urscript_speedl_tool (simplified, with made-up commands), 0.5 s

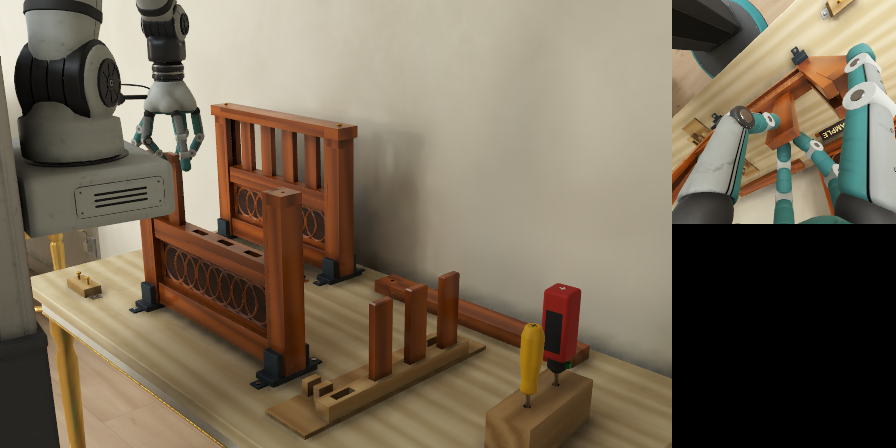R -318 317 1461, -1 100 -1, 74 1 67, 24, tips 0 -22 146, 100 -33 140, 11 16 146, -11 16 145, -100 -32 140. Base. Camera 650, 0 30 95, 100 1 0

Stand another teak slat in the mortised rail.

speedl(in_tool([-0.070, 0.007, -0.053, 0.00, 0.00, 0.01]), a=5)
rq_move(209)
set_thumb([0.000, 0.003, 0.001])
set_index([0.011, -0.004, -0.009])
set_middle([-0.002, -0.002, 0.000])
set_ring([0.000, 0.000, 0.000])
set_little([-0.013, -0.004, -0.013])
set_base([0.000, 0.000, 0.000])
